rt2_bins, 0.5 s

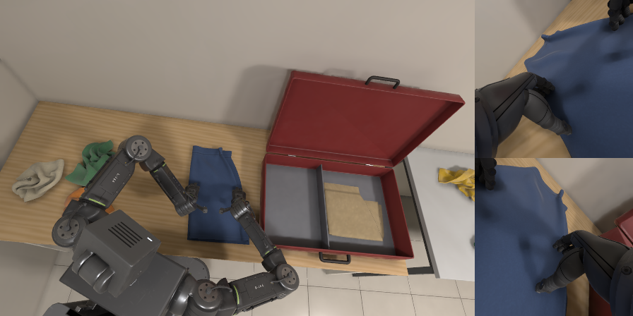R 495 -143 799, 0 0 -100, 91 41 0, 74, tips 13 -4 104, 18 82 106, 3 83 105, -10 83 102, -24 83 89. L 424 30 798, 0 0 -100, -95 -32 0, 74, tips 12 4 104, 18 -83 106, 3 -83 105, -10 -83 102, -23 -83 88. Base. Camera 122 -191 1965, 45 10 -89, 44 -89 12

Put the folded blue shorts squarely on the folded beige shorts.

0 128 128 127 128 128 128 25 128 129 128 128 128 128 128 128 128 128 125 128 128 125 129 128 128 127 128 128 128 22 128 128 128 128 128 127 128 129 128 128 131 128 128 130 129 128 128 128
